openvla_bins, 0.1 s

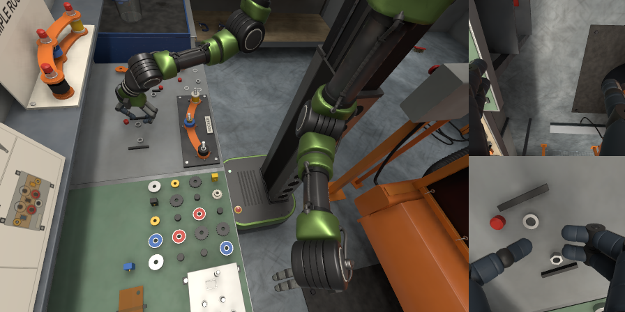R -345 -134 809, -11 52 85, 99 14 4, 30, tips 0 -24 130, 12 23 131, -12 23 131. L 180 308 554, -13 59 79, 98 -3 19, 126, tips 0 75 145, 12 -74 147, -12 -74 147. Base. Camera 702, 12 -52 -84

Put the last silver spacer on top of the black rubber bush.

125 127 129 130 119 114 60 128 128 128 128 128 128 128 128 128 128 128 128 128 128 128 255 128 128 128 128 128 128 128 128 128 128 128 128
